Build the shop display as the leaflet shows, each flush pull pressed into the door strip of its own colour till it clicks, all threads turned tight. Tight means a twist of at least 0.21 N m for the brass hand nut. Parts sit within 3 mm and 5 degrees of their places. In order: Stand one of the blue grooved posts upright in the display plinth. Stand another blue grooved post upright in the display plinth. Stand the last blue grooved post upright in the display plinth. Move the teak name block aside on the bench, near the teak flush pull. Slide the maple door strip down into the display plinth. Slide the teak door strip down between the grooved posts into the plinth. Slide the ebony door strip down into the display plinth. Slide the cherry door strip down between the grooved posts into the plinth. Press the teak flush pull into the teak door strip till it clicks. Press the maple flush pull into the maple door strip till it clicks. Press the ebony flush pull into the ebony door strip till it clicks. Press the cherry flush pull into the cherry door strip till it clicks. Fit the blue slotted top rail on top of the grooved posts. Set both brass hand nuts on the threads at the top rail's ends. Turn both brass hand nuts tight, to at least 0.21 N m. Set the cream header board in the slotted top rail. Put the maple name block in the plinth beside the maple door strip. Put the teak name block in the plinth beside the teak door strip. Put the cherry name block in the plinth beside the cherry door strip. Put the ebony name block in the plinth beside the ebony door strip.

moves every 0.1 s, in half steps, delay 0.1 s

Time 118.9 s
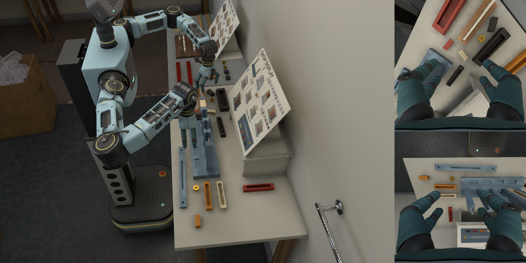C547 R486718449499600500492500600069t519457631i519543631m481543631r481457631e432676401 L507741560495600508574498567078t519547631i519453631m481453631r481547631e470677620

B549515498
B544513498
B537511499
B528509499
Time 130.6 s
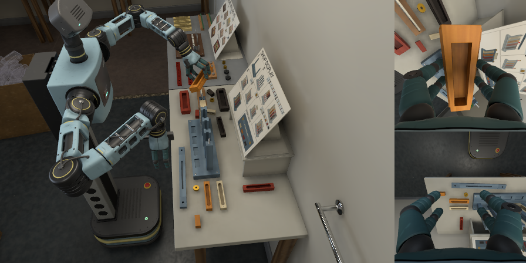C547 R458717426500600502485498599057t519464631i519537631m481537631r481463631e402677375 L495722549552583482574445462052t518534630i519466631m481466631r481534631e415674616

R560470574511430494500t500504500i500494500m500494500r500506500 L501464421544530454500
R574462593513412493500t500512498i500481496m500482496r500519496 L499458402557536441500
R583456610513400493500t500504500i500494499m500494499r500506499e636522572 L498456390568540432500
R587450620510394493500t500514497i500480495m500480495r500520495e636492589 L496460386573538426500e583478408
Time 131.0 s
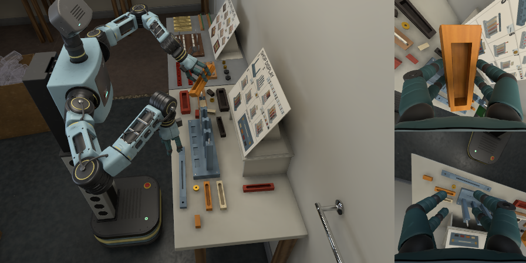C547 R468712438500600508447493585035t519474630i519525630m481525630r481475630e422683383 L497716537570571492551442436052t518534630i519466631m481466631r481534631e425672608

R590448623504394493500t500496502i500507502m500506502r500494502e625456598 L493466386575536425500
R590448623500396492500t500495501i500508502 L491478391575534425500
R589450618496402490500e593418614 L489490398576530429500
R582456611491414489500m500506501r500494501e575410619 L488504411574524438500
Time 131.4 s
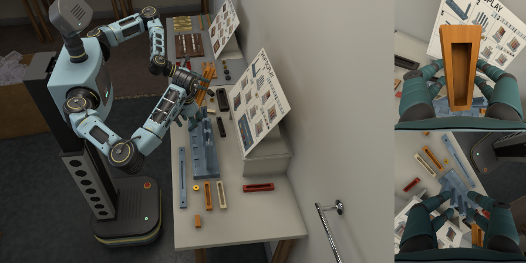C547 R486702461496599509405493530038t519472631i519527631m481527631r481474631e442675401 L497710515595531499509471405052t518534630i519466631m481466631r481534631e439668588

R576462597488430489500e555420613 L490510427570518448500
R561470578488450489500 L489512445557514458500
R545478560490466490500 L491510461545510468500
R526488536494482492500 L492506476526506481500
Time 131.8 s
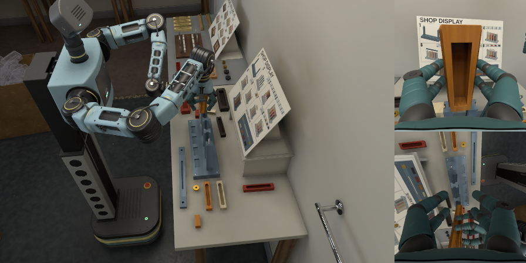C547 R497697475497600502400497497042t519471631i519529631m481529631r481471631e451664420 L496711505600507497497504400052t518534630i519466631m481466631r481534631e444668571

hold
hold
hold
hold
